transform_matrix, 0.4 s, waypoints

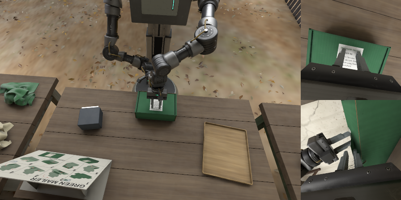R 524 21 901, 93 35 -13, -14 0 -99, 16. L 610 26 894, 28 0 -96, 0 -100 0, 33. Base. Camera 1075 26 1690, -54 -4 -84, -9 100 1
right matrix: 0.345 -0.136 0.929 0.524 -0.938 -0.002 0.348 0.021 -0.046 -0.991 -0.128 0.901; gripper: 0.016
left matrix: 0.959 0.002 0.282 0.610 0.002 -1.000 -0.003 0.026 0.282 0.003 -0.959 0.894; gripper: 0.033
base: 0.000 0.000 0.000

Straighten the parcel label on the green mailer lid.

right matrix: 0.345 -0.138 0.928 0.500 -0.937 -0.001 0.349 0.008 -0.047 -0.990 -0.130 0.905
left matrix: 0.961 0.001 0.275 0.610 0.002 -1.000 -0.003 0.027 0.275 0.004 -0.961 0.887
